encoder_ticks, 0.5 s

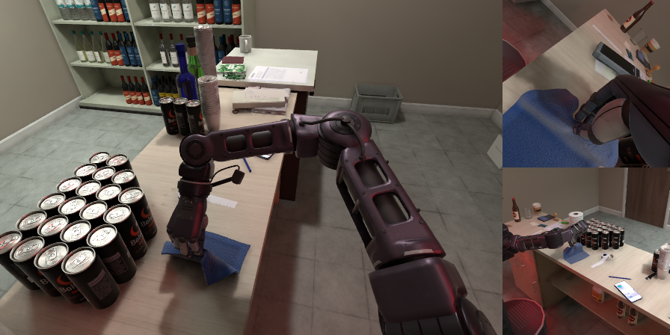R joints -45 113 40 91 143 -73 -80, 431 -297 74, 0 0 -100, 3 100 0, 2, tips 12 30 104, 18 45 105, 3 46 106, -11 39 103, -24 41 92. Torso joints 464. Camera 247 -12 536, 19 -76 -62, -97 -22 -2
1539,3335,2504,3089,3674,1212,1139,2,12,30,104,18,45,105,3,46,106,-11,39,103,-24,41,92,464

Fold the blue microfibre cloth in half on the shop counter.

1539,3335,2504,3088,3674,1211,1138,0,12,32,104,18,43,105,3,45,106,-11,39,103,-24,41,92,464
